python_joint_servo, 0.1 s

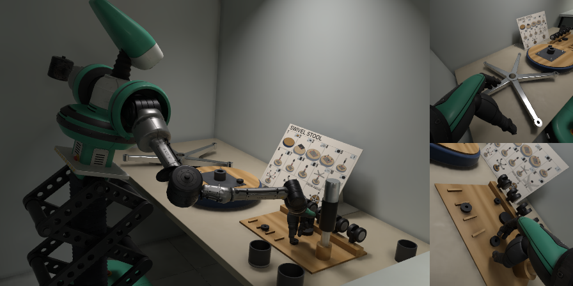R joints 12 56 11 75 85 -64 -55, 495 -529 47, 1 0 -100, 87 49 1, 36, tips 15 21 124, 24 72 126, 6 73 125, -10 40 66, -21 39 60. L joints 79 111 -79 88 147 -68 -45, 371 524 229, -15 -46 -88, -96 29 0, 96, tips 15 12 123, 21 -106 124, 4 -106 125, -12 -107 122, -28 -104 102. Torso joints 142. Base. Camera -478 -1505 761, 52 80 -29, 84 -53 5
right.servo_j([0.218, 0.976, 0.199, 1.316, 1.480, -1.119, -0.959])
right.gripper.move(0.036)
right.move_thumb(0.015, 0.021, 0.124)
right.move_index(0.024, 0.072, 0.126)
right.move_middle(0.006, 0.073, 0.125)
right.move_ring(-0.010, 0.040, 0.066)
right.move_little(-0.021, 0.039, 0.060)
left.servo_j([1.374, 1.929, -1.381, 1.532, 2.564, -1.193, -0.790])
left.gripper.move(0.096)
left.move_thumb(0.015, 0.012, 0.123)
left.move_index(0.021, -0.106, 0.124)
left.move_middle(0.004, -0.106, 0.125)
left.move_ring(-0.012, -0.107, 0.122)
left.move_little(-0.028, -0.104, 0.102)
torso.move(0.142)
base.move(0.000, 0.000, 0.000)

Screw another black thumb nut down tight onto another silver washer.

right.servo_j([0.227, 0.971, 0.188, 1.313, 1.474, -1.113, -0.957])
right.move_thumb(0.015, 0.022, 0.124)
right.move_index(0.023, 0.072, 0.125)
